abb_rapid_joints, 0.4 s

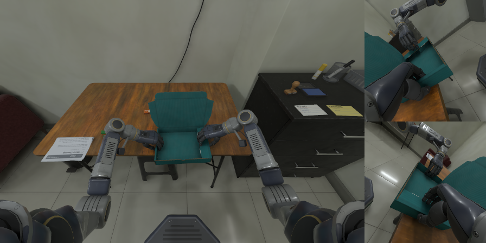R joints 36 36 -44 76 72 -91 -75, 484 -123 48, 1 20 -98, 4 98 20, 35, tips 15 22 125, 21 72 125, 4 71 125, -13 72 122, -27 74 109. L joints 34 28 -33 77 63 -94 -80, 472 137 19, 2 -20 -98, -10 98 -20, 4, tips 15 -40 123, 21 -59 124, 4 -60 124, -12 -62 121, -28 -64 109. Torso joints 529. Base. Head 0 48. Camera 112 0 639, 67 0 -74, 0 -100 0
T_ROB_R: MoveAbsJ [36.4,36.0,-43.8,75.8,72.2,-91.1,-75.2], vmax, fine, tool0;
T_ROB_R: g_MoveTo 34.8;
T_ROB_R: Set_thumb [15.0,21.5,124.6];
T_ROB_R: Set_index [21.4,71.6,125.4];
T_ROB_R: Set_middle [4.0,71.0,124.7];
T_ROB_R: Set_ring [-12.6,72.2,121.6];
T_ROB_R: Set_little [-27.3,74.1,109.4];
T_ROB_L: MoveAbsJ [33.6,27.8,-32.6,76.9,63.2,-93.5,-79.6], vmax, fine, tool0;
T_ROB_L: g_MoveTo 4.3;
T_ROB_L: Set_thumb [15.4,-40.2,123.1];
T_ROB_L: Set_index [21.4,-58.7,124.3];
T_ROB_L: Set_middle [4.5,-60.2,124.5];
T_ROB_L: Set_ring [-12.5,-61.9,120.6];
T_ROB_L: Set_little [-27.7,-64.2,108.9];
Set_torso [529.3];
Set_base [0.0,0.0,0.0];
Set_head [0.0,48.0];

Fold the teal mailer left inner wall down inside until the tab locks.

T_ROB_R: MoveAbsJ [36.4,35.9,-44.0,75.5,72.0,-91.0,-75.4], vmax, fine, tool0;
T_ROB_R: g_MoveTo 31.7;
T_ROB_R: Set_thumb [16.0,25.5,124.2];
T_ROB_R: Set_index [21.2,72.0,125.2];
T_ROB_R: Set_middle [4.0,72.1,125.3];
T_ROB_R: Set_little [-27.2,74.5,109.5];
T_ROB_L: MoveAbsJ [34.0,27.4,-31.7,75.8,65.2,-93.3,-81.0], vmax, fine, tool0;
T_ROB_L: g_MoveTo 0.4;
T_ROB_L: Set_thumb [17.4,-62.4,113.9];
T_ROB_L: Set_index [20.4,-45.9,119.4];
T_ROB_L: Set_middle [4.6,-54.8,122.1];
T_ROB_L: Set_ring [-12.3,-59.8,119.8];
T_ROB_L: Set_little [-26.8,-61.6,108.3];
Set_head [-0.1,48.1];
